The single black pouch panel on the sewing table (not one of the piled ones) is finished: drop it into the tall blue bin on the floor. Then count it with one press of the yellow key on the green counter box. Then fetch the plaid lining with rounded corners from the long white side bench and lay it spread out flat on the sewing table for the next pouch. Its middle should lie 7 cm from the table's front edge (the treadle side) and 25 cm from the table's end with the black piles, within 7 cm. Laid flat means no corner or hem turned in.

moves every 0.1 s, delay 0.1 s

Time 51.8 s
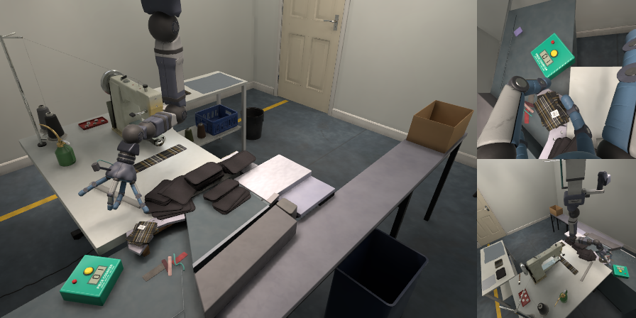C533 R394680454476577440496561580030t500477647i614500629m500523647r388500632e435640553

B497502500
B493505499
B487509498
B481513498
B476516498
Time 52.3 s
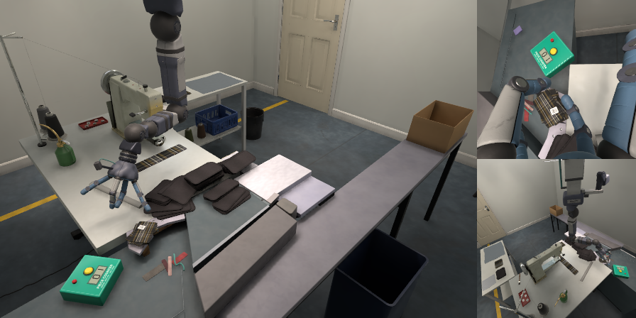C533 R396680460475577441496561580030t500477647i614500629m500523647r388500632e438640558

B471520497
B466523496
B461526496
B458529496
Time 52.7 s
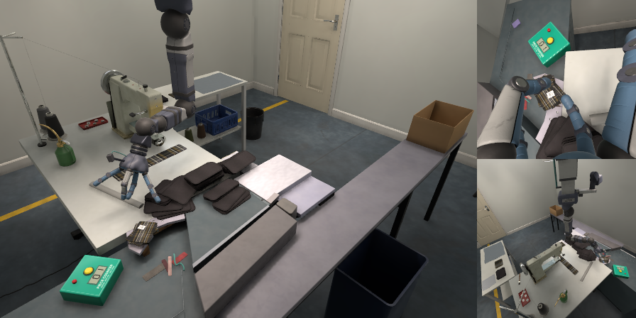C533 R403680472475577441497560580030t500477647i614500629m500523647r388500632e447640573

B454532495
B450534494
B447536494
B445538494
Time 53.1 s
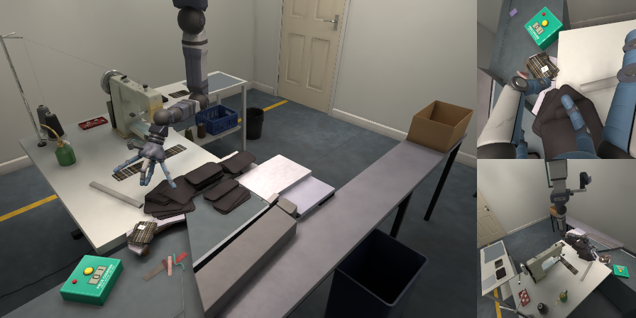C533 R415680494474577441498560580030t500477647i614500629m500523647r388500632e461640594

B443539494
B441540494
B440541494
B440542493
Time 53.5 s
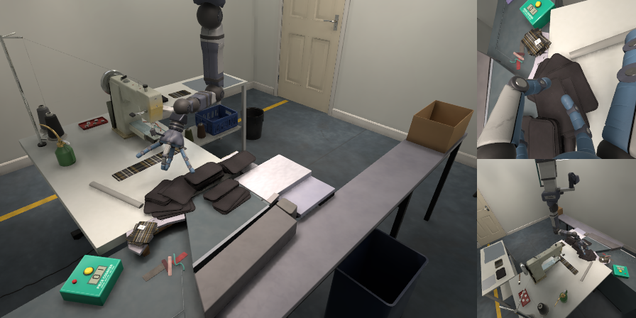C533 R430680520473577442500560580030t500477647i614500629m500523647r388500632e478640620

B440542493
B440541494
B440540494
B441540494
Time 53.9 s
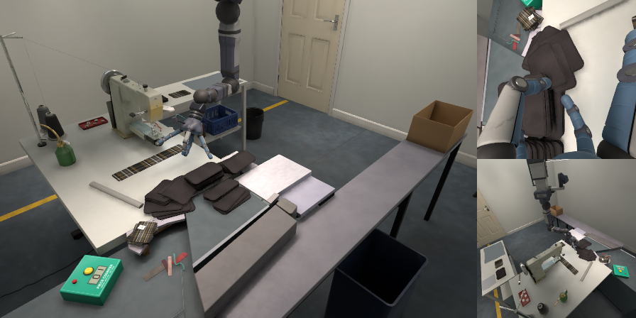C533 R448680550472577442502560580030t500477647i614500629m500523647r388500632e496640646

B444539494
B446537494
B449535494
B452533495
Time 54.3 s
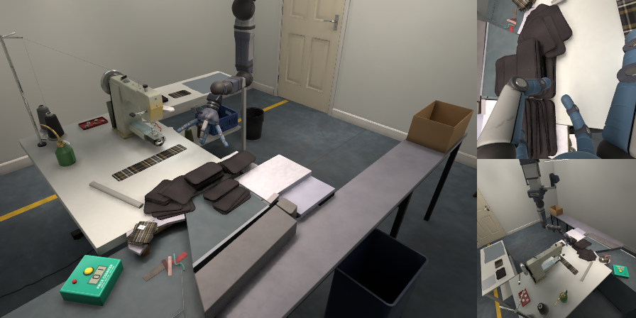C533 R462680571471577443503561580030t500477647i614500629m500523647r388500632e513640669

B456530495
B460527496
B464525496
B469522497
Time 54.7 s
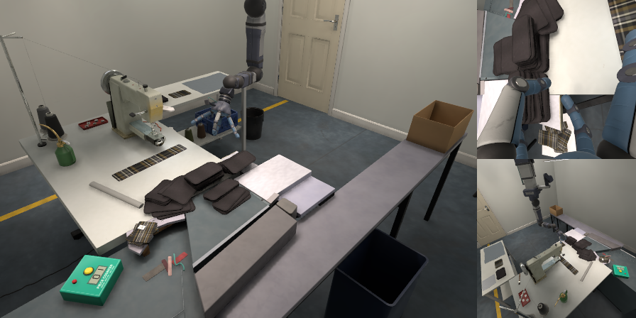C533 R474680590470577443504560580030t500477647i614500629m500523647r388500632e526640686

B474518497
B479514498
B484511498
B489507499
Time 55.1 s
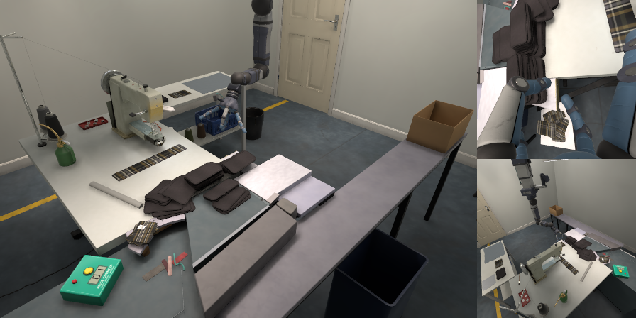C533 R482680602470577443505560579030t500477647i614500629m500523647r388500632e533640695

B495503499
B497498498
B494492496
B487485492
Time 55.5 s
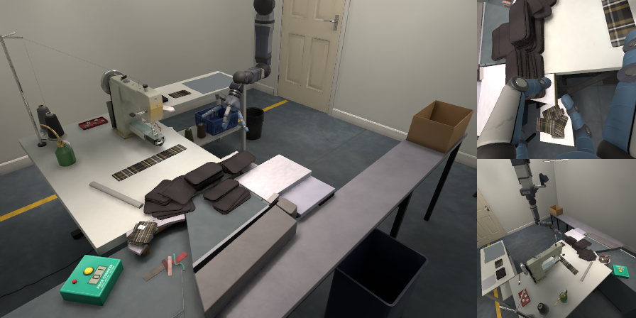C533 R482680603469577443505561579030t500477647i614500629m500523647r388500632e532640698

B481479488
B475472485
B470466481
B465461478
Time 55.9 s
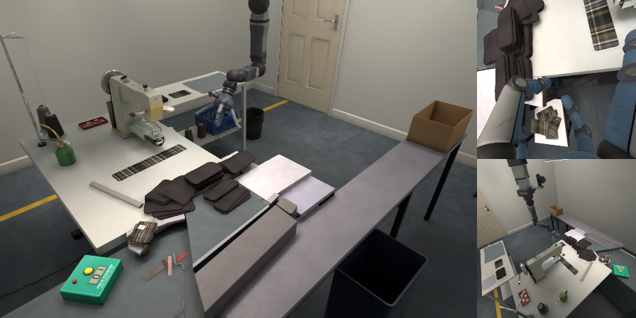C533 R469680615467577445508561579030t500477647i614500629m500523647r388500632e522640708

B461457476
B458453474
B455450472
B454449471
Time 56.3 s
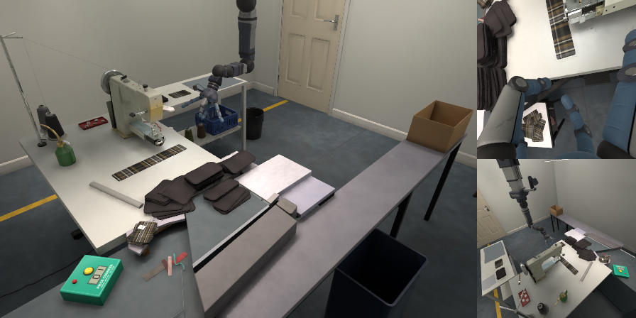C533 R442680642463577448515561578030t500477647i614500629m500523647r388500632e504640729

B453448471
B453448471
B454449472
B456451473
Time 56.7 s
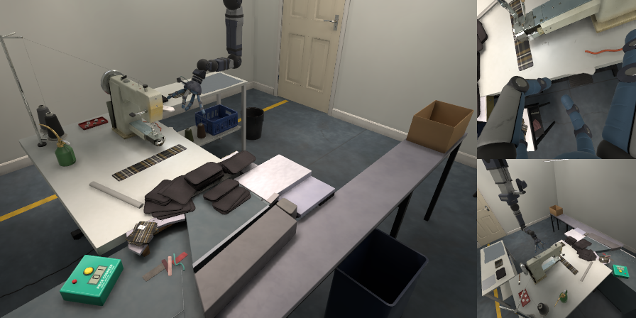C533 R419680669459577451521560577030t500477647i614500629m500523647r388500632e487640753

B459454474
B463458476
B467462479
B471467482
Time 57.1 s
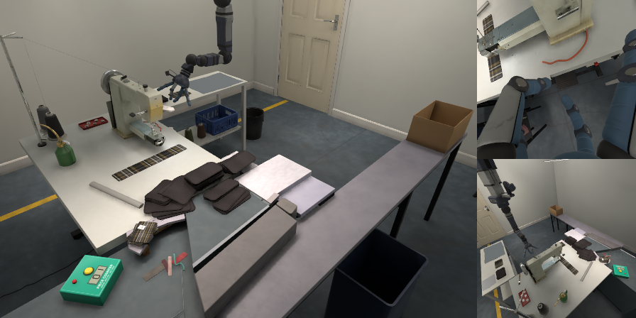C533 R400680696455577454526561575030t500477647i614500629m500523647r388500632e474640774

B476473485
B482480489
B488487493
B495494497
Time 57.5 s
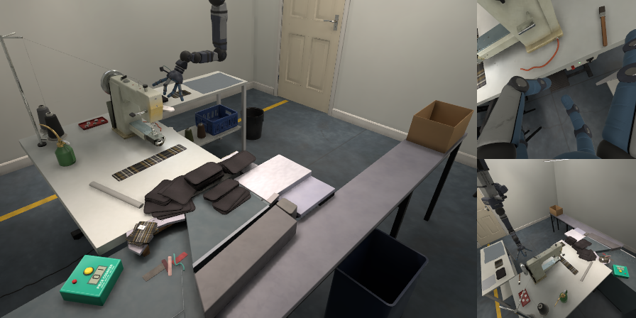C533 R390680712453577456529561574030t500477647i614500629m500523647r388500632e468640785

hold
hold
hold
hold
